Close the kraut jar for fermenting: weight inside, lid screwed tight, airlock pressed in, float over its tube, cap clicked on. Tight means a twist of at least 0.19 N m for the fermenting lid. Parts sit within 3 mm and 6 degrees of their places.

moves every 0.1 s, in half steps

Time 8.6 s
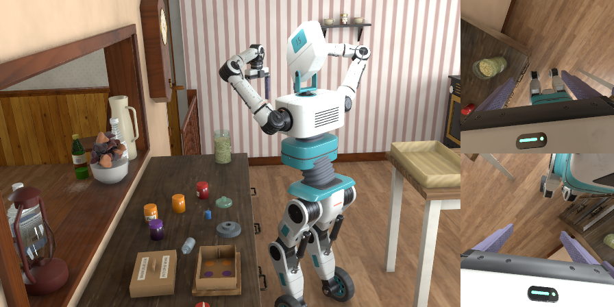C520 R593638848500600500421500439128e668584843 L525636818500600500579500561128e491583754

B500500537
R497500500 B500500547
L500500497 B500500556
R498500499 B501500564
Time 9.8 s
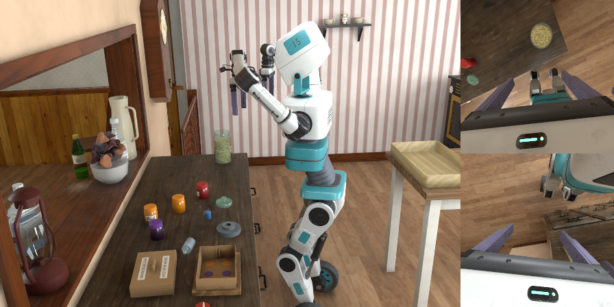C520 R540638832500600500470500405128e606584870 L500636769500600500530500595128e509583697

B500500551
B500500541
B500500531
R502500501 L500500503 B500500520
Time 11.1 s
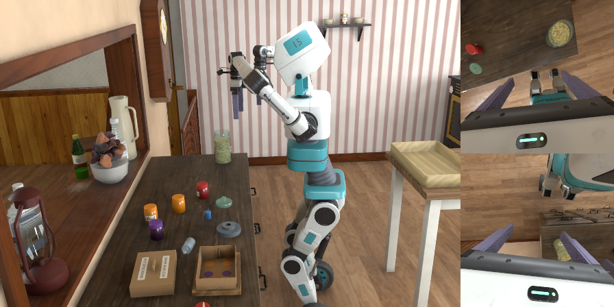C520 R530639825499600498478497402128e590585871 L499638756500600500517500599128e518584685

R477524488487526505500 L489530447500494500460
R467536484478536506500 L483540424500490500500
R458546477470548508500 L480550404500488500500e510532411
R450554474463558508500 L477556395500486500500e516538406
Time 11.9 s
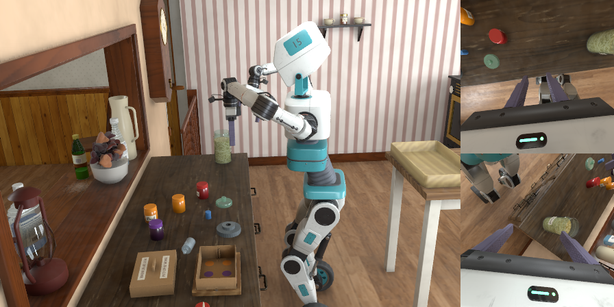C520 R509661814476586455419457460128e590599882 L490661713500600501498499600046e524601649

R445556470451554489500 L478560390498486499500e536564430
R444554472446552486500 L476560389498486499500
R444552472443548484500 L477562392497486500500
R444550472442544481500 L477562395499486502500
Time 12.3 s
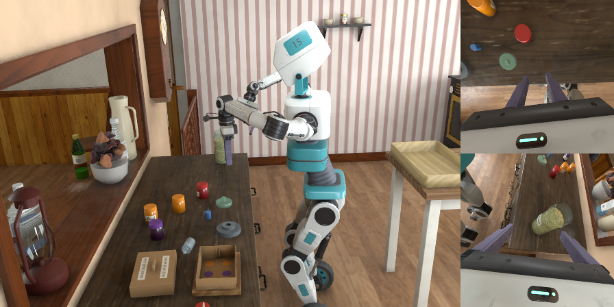C520 R497673808464566434408462511128e586609887 L485675689500600501488499599046e532617634

R446546469444540479500 L477562395499486502500
R449542468445534478500 L477564398497486500500
R454534472451528479500e457558508 L480562412497488500500
R460528476458522482500e462550505 L482556426497490500500
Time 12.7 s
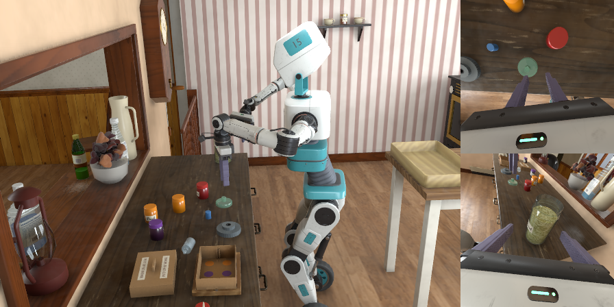C520 R486682801456545422411489544128e576622891 L481689668500600501478499598046e542631626

R471518482472516487500 L487542446499492502500
R484510488481510492500 L493528465499494502500
R493504493490504497500 L496514485
hold
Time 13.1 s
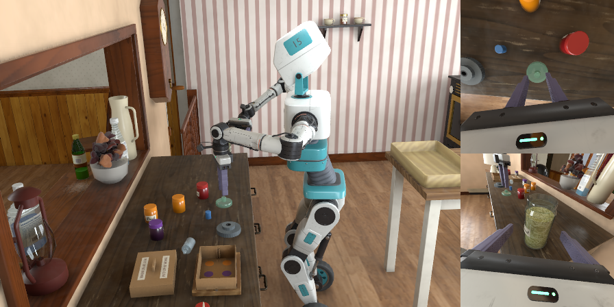C520 R483684799453537420414500550128e572629891 L479694661500600500475500597046e545634625

hold
hold
hold
L500510500
L500524500
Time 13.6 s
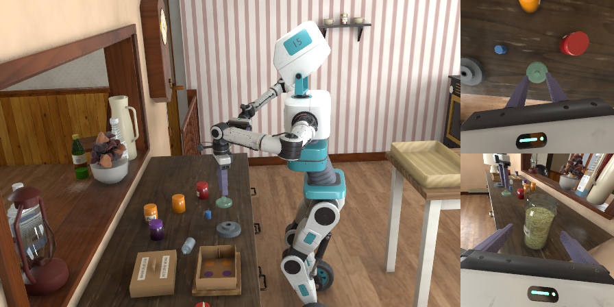C520 R483684799453537420414500550128e572629891 L479695661500600500475500597046e545634625

L500536500
L500540500500500500466
L500530500
L500516500
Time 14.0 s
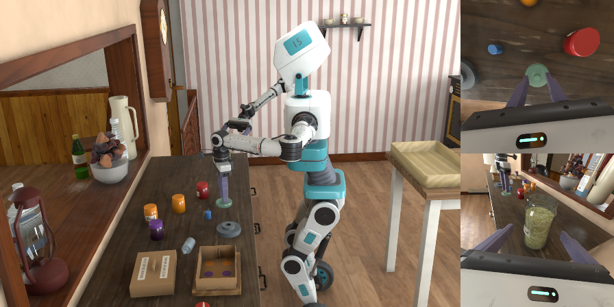C520 R483684799453537420414500550128e572629891 L479702661500600500475500597046e545636625

L500506500
L500502500
hold
hold
hold
L500500500500500500490
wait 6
L499494502
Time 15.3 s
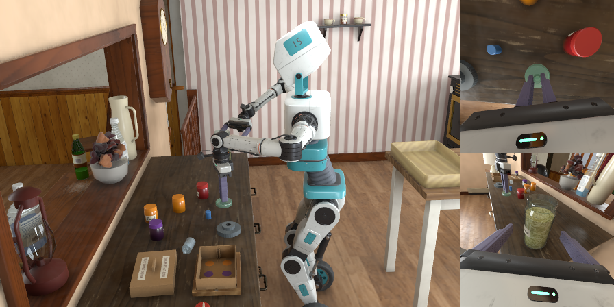C520 R483684799453537420414500550128e572629891 L479703661500600500475500597019e545636624

L499484504
L499468519500498500500
L499454536
L500442559500496500500
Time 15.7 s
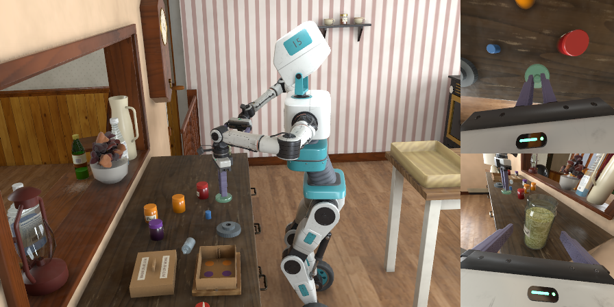C520 R483684799453537420414500550128e572629891 L479697665500600500474500596019e543633625

L499436580500494500500
L497438596500494500500
L498442609500494500500
L498448616501494498500
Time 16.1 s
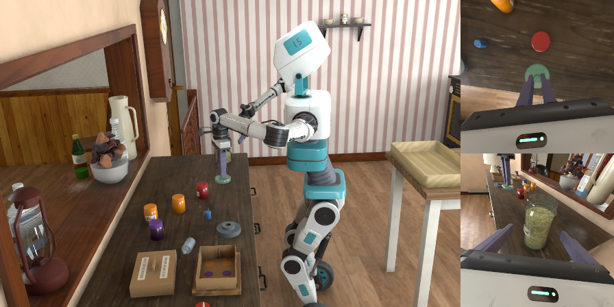C520 R483684799453537420414500550128e572629891 L479683686500600499469501595019e531623633

L496450618503494500500e442436564
L496450618502492501500
L496450618502492501500
L498454619503494500500
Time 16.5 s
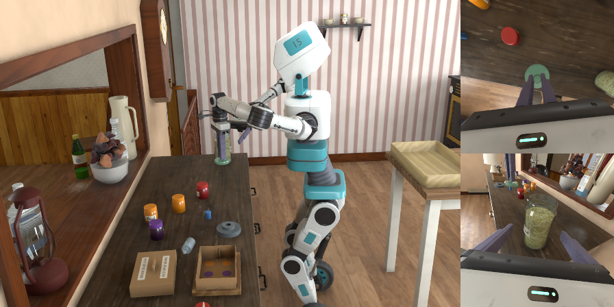C520 R483684799453537420414500550128e572629891 L478672713500600499464501593019e517609649

L496456618502494501500e459450591
L495456620502494501500e464454598
L497456621502492501500e470462604
L497462621502492501500e475470607
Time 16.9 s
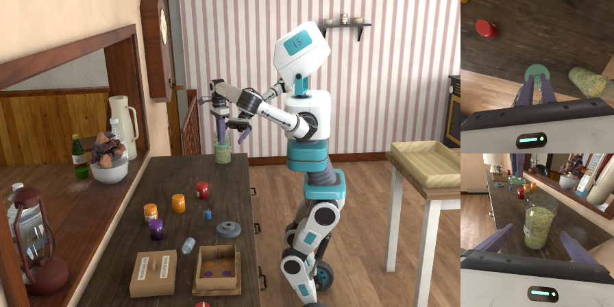C520 R483684799453537420414500550128e572629891 L477663739501600500459501591019e509599672

L497464621502494501500e482476610
L499468622502494501500e489482615
L497472621502494501500e495490620
L496484615502494501500e500500616
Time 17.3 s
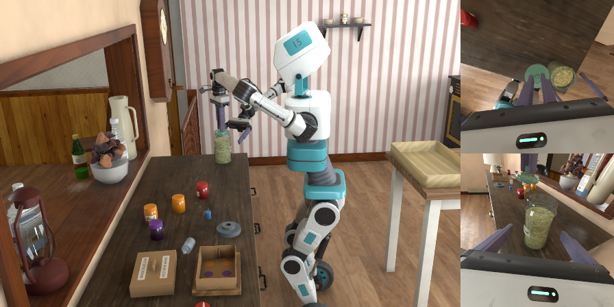C520 R483684799453537420414500550128e572629891 L477656767501600500454501589019e506595698

L496498605502494501500e505510607
L495508583502494501500
L495512558
L497512532
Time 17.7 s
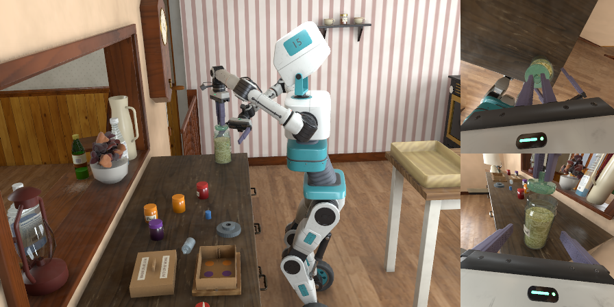C520 R483684799453537420414500550128e572629891 L476657786501600500451501587019e507599718

L498508513
hold
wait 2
L500500500
hold
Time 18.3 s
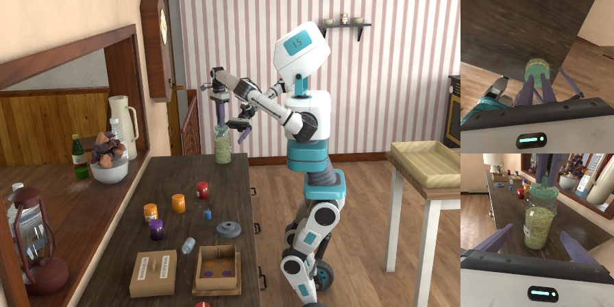C520 R483684799453537420414500550128e572629891 L476658788500600500451500587019e507599719

hold
hold
L500508500
L500518500
L500534500
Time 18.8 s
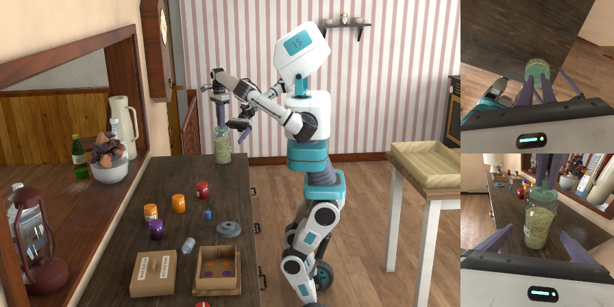C520 R483684799453537420414500550128e572629891 L476660788500600500451500587019e506600719

L500546500500498500500
L500548500
L500540500
L500526500
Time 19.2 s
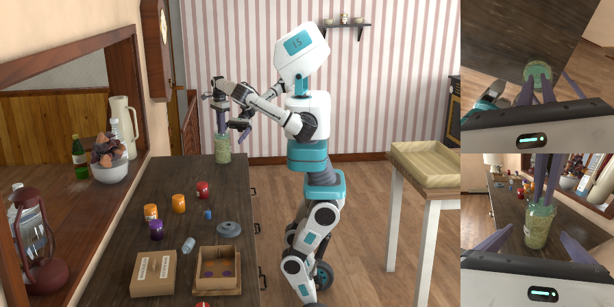C520 R483684799453537420414500550128e572629891 L476671788500600500450500587019e504604718

L500514500500500500512
L500506500
hold
hold
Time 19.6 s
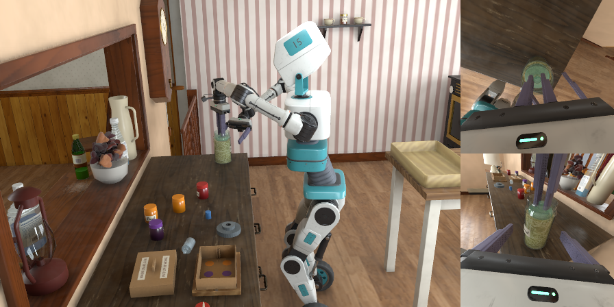C520 R483684799453537420414500550128e572629891 L476672788500600500450500587029e503604718

hold
hold
hold
hold
L500488500
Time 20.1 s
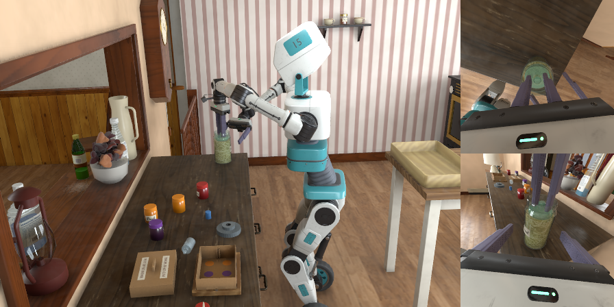C520 R483684799453537420414500550128e572629891 L476672788500600500450500587031e503604718

L501474498
L501458486
L502450467
L504454436e508464441
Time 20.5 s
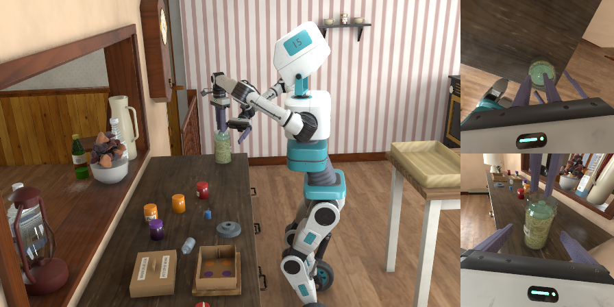C520 R483684799453537420414500550128e572629891 L477663783500600500450500587031e505601714

L504464409500498500540
L504482387500498500540
L504498377498498499540
L505508373498498499540
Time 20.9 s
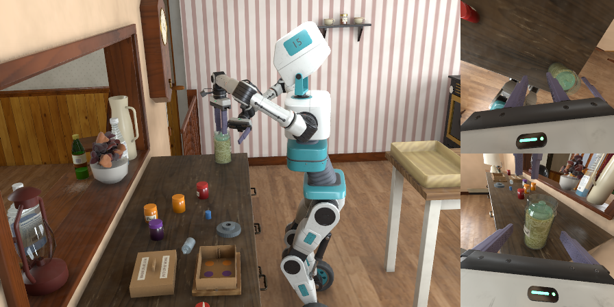C520 R483684799453537420414500550128e572629891 L477660757500600501449499586061e506596691

L505514373498498499540e522506383
L506518371498498499540e529512388
L506520371498498499540e534524391
L505522373498500499540e537534396
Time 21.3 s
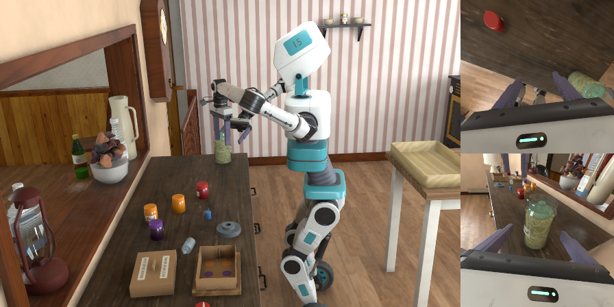C520 R483684799453537420414500550128e572629891 L479664729500600501448499585094e512599665

L505522373498498499530e543538403
L507522374e548544409
L507524374e552550417
R500500500 L504526375e556554425
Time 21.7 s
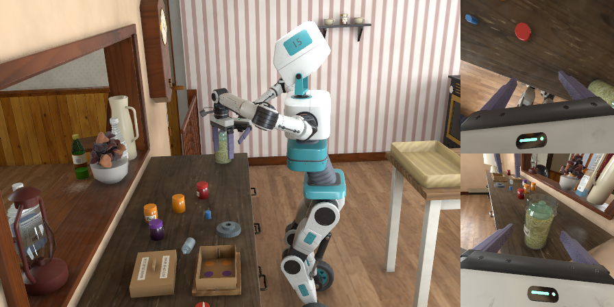C520 R483684799453537420414500550128e572629891 L480669701500600501447499585114e524610643

L504526375497498500500e559558432
L505528373e559562442
L505528373497498498500e558562450
L505530373497498498500e556562459
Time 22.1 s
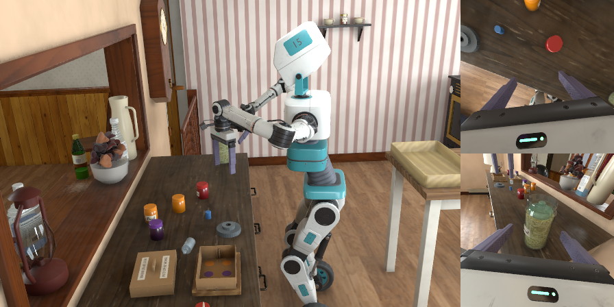C520 R483684799453537420414500550128e572629891 L482675674500600501446499584114e537624629

L503530372497498500500
L505530373497498500500
L505530373
L502532374498496499500
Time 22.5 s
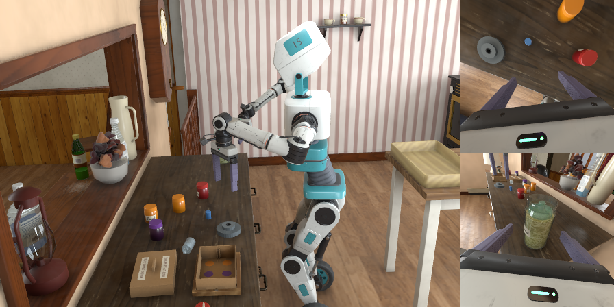C520 R483684799453537420414500550128e572629891 L483682646500600501445499584114e549637623

L502534374
L505536373
L505536376496498499500
L504538387e512518501
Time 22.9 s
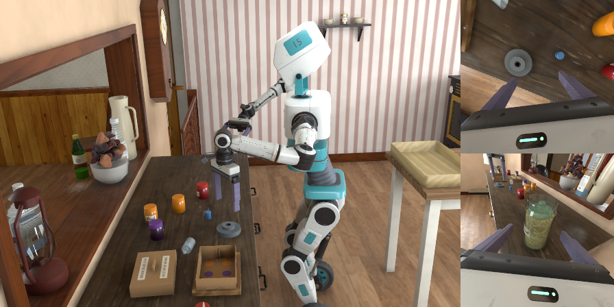C520 R483684799453537420414500550128e572629891 L484690620501600501444499583114e556643622

L502536401
L500528428
L501518454497498500500
L499508477
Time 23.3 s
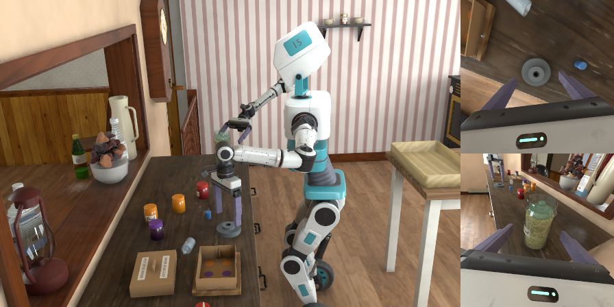C520 R483684799453537420414500550128e572629891 L485696606500600501443499582114e556645622

hold
hold
hold
hold
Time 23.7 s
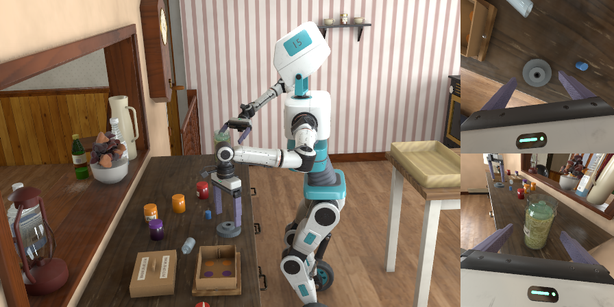C520 R483684799453537420414500550128e572629891 L485696606500600500443500582114e556645622

R493504490e480490493 L500508500
R485508477e467488488 L500516500
R474510457e445486480 L498528499
R465510443e424474465 L500536497
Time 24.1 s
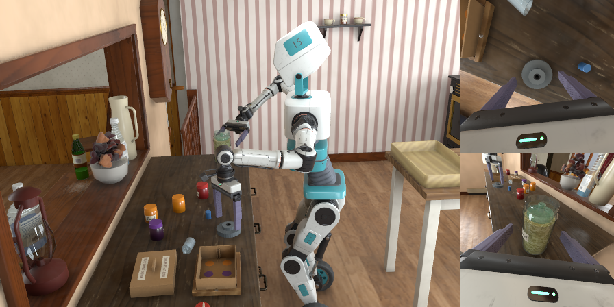C520 R479685792453537420413500550128e565627888 L484700606500600500443500582114e557645622

R464508440e425470461 L501538498
R469504451500500500460e440480464 L501536498500500500473
R480500466500500500460e460486474 L500522500
R488500482500502500460e479492485 L500512500
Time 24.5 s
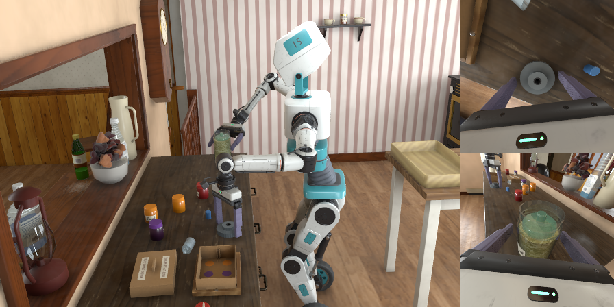C520 R473687782454538420413500550128e551622881 L485707606500600500443500582112e558646622

hold
R500498497500500500460 L500500500
R500498500499500502475 L500500500500500500494
hold
